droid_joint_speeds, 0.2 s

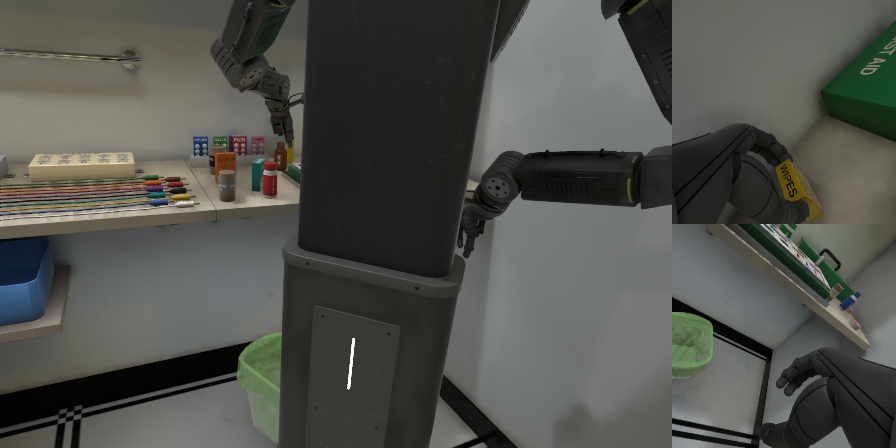R joints -11 42 -55 119 -15 -50 49, 259 -100 768, 0 0 -100, 91 42 0, 38, tips 13 14 104, 20 65 105, 6 65 105, -8 34 55, -18 33 50. L joints 36 42 -28 52 47 -42 25, 619 467 863, 10 -19 -98, -89 -45 0, 39, tips 13 -12 104, 20 -64 105, 6 -64 105, -8 -34 50, -17 -33 46. Torso joints 817. Base. Camera -613 -113 1107, 89 30 -35, 34 -94 7

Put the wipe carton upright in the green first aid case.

[0.00, 0.00, 0.00, 0.00, -0.01, 0.00, 0.00, 0.52, 0.000, 0.000, 0.000, 0.000, 0.000, 0.000, 0.000, 0.000, 0.000, 0.000, 0.000, 0.000, 0.000, 0.000, 0.000, 0.01, 0.27, 0.05, 0.45, 0.40, -0.36, -0.40, 0.70, 0.000, 0.000, 0.000, 0.000, 0.000, 0.000, 0.000, 0.000, 0.000, 0.000, 0.000, -0.008, 0.000, 0.000, 0.000, 0.000, 0.000, 0.000, 0.00]
